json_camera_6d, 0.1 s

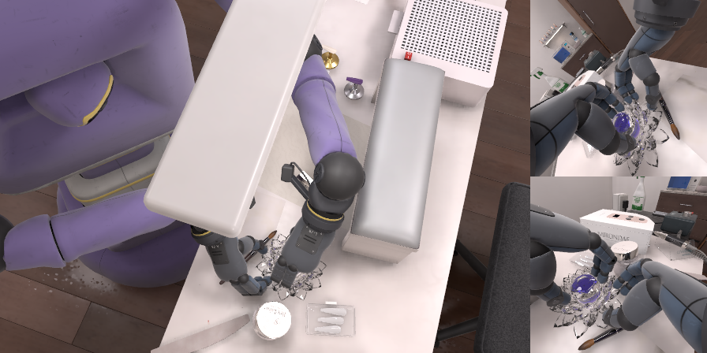R -7 156 883, 56 20 80, 1 97 -24, 37, tips 18 14 106, 26 67 106, 7 67 106. L 47 144 864, -2 41 91, 45 -81 37, 43, tips 18 -10 106, 26 -68 106, 7 -68 106. Camera 916, 0 -36 -93
{"right": {"position": [-0.007, 0.156, 0.883], "rotation": [0.828, -0.140, -0.543, 0.005, 0.970, -0.242], "gripper": 0.037, "thumb": [0.018, 0.014, 0.106], "index": [0.026, 0.067, 0.106], "middle": [0.007, 0.067, 0.106]}, "left": {"position": [0.047, 0.144, 0.864], "rotation": [-0.895, -0.414, 0.165, 0.445, -0.815, 0.371], "gripper": 0.043, "thumb": [0.018, -0.010, 0.106], "index": [0.026, -0.068, 0.106], "middle": [0.007, -0.068, 0.106]}}

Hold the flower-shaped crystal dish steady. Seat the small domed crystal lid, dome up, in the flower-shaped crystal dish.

{"right": {"position": [-0.007, 0.156, 0.883], "rotation": [0.828, -0.140, -0.543, 0.006, 0.970, -0.242], "gripper": 0.023, "thumb": [0.017, 0.017, 0.105], "index": [0.026, 0.065, 0.106], "middle": [0.007, 0.066, 0.106]}, "left": {"position": [0.047, 0.144, 0.865], "rotation": [-0.895, -0.414, 0.164, 0.445, -0.815, 0.371], "gripper": 0.046, "thumb": [0.018, -0.008, 0.106], "index": [0.026, -0.069, 0.106], "middle": [0.007, -0.069, 0.106]}}
